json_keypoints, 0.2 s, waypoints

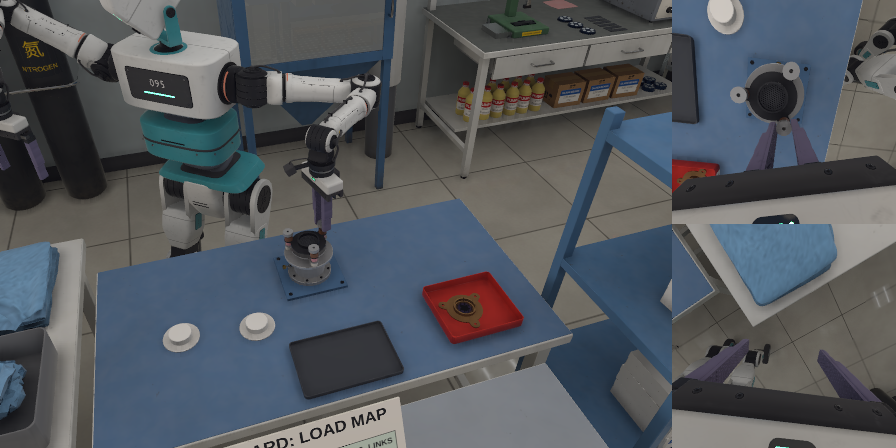R 395 -321 226, 0 0 -100, 0 -100 0, 128. L 233 516 150, 0 0 -100, -59 -80 0, 27. Base. Camera 1271 948 1068, -72 -27 -63, -35 94 0
{"right": {"points": [394.8, -321.4, 346.5, 394.9, -247.3, 226.5, 394.9, -395.3, 226.4]}, "left": {"points": [232.6, 516.0, 269.6, 219.2, 497.2, 149.6, 246.9, 534.7, 149.7]}, "base": [0.0, 0.0, 0.000]}

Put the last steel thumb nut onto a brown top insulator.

{"right": {"points": [394.9, -321.3, 346.4, 394.9, -247.3, 226.5, 395.0, -395.3, 226.4]}, "left": {"points": [232.6, 516.0, 265.6, 221.6, 501.5, 145.6, 244.4, 530.3, 145.7]}, "base": [0.0, 0.0, 0.001]}
